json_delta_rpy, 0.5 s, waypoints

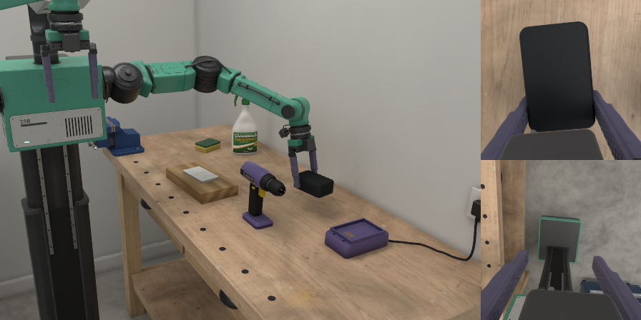R 331 10 433, 0 0 -100, 0 -100 0, 80. L 317 682 91, 25 4 -97, 17 -98 0, 70. Camera 1410 -193 683, -81 47 -36, 50 87 2

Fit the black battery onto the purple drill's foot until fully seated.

{"right": {"position": {"x": -0.6, "y": -0.6, "z": 7.9}, "rotation": {"roll": 0.1, "pitch": -0.1, "yaw": 0.0}}, "left": {"position": {"x": -0.2, "y": -0.3, "z": 8.7}, "rotation": {"roll": 0.2, "pitch": -0.3, "yaw": 0.0}, "grip": 0.74}}
